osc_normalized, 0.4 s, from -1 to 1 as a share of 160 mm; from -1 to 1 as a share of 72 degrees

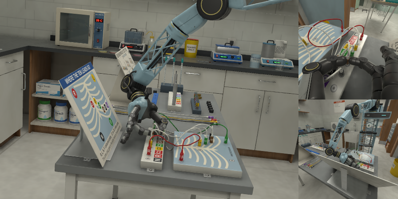R 683 -139 855, -20 87 -44, 97 23 2, 3, tips 0 -15 159, 30 95 176, 0 11 162, -30 103 173. Camera 909 1137 1298, -15 -96 -24, -99 13 9

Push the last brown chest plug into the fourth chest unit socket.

[0.001, 0.017, -0.026, 0.000, 0.000, 0.000, 1.00, 0.000, 0.000, 0.000, 0.000, 0.000, 0.000, 0.000, 0.000, 0.000, 0.000, 0.000, 0.000]
